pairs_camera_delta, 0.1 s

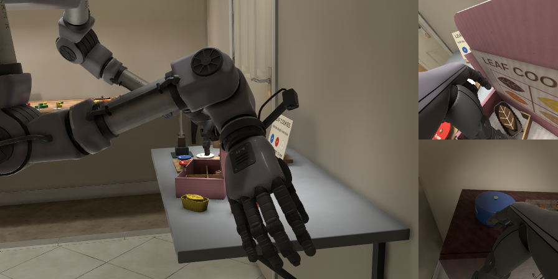R 118 119 641, 51 85 7, -20 20 -96, 96, tips 15 -12 123, 26 105 124, 5 106 125, -16 106 122, -40 102 103. L 25 27 1537, 16 98 11, -62 19 -76, 55, tips 15 1 125, 25 -93 126, 5 -44 74, -11 -40 65, -27 -37 59. Base. Camera 1247, -3 -98 -21

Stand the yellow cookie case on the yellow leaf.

R: position x=+0 y=+0 z=+0 rotation rx=-0.1 ry=+0.0 rz=+0.0 thumb thumb_x=+0 thumb_y=+0 thumb_z=+0 | L: position x=+0 y=-1 z=+0 rotation rx=-0.1 ry=+0.0 rz=+0.0 grip=-1 thumb thumb_x=+0 thumb_y=+0 thumb_z=+0 index index_x=+0 index_y=+0 index_z=+0 middle middle_x=+0 middle_y=+0 middle_z=+0 ring ring_x=+0 ring_y=+0 ring_z=+0 little little_x=+0 little_y=+0 little_z=+1 | base forward=+0 left=+0 turn_left=+0.0
